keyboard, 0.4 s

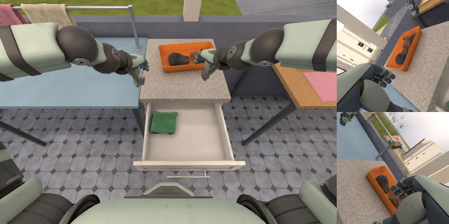R 128 371 431, -8 97 21, -31 -23 92, 66, tips 12 0 104, 18 78 105, 3 78 105, -11 79 102. L -100 375 400, 3 99 15, -35 15 -93, 66, tips 12 0 105, 18 -78 106, 4 -79 105, -10 -79 102. Base. Head 0 57. Camera 1475, 0 84 54, 100 0 0

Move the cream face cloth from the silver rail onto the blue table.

R> a3 r22 w6 k1 e10 L> a3 r25 w23 i2 q11 l1 x1
